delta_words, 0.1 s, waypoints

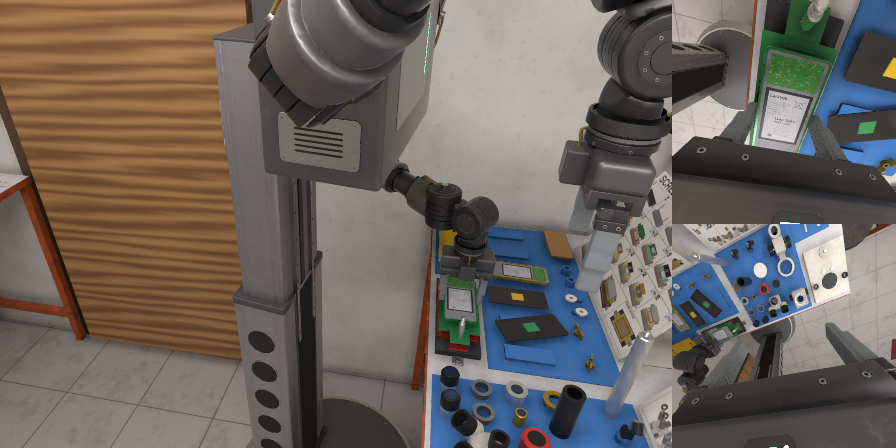R 273 295 431, 0 100 0, -34 0 -94, 110. L 289 712 844, 0 100 0, 98 0 -19, 72. Base. Camera 775, 0 53 85, 100 -1 0

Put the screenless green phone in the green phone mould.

R near 1 L down 7 close 9 B500500500
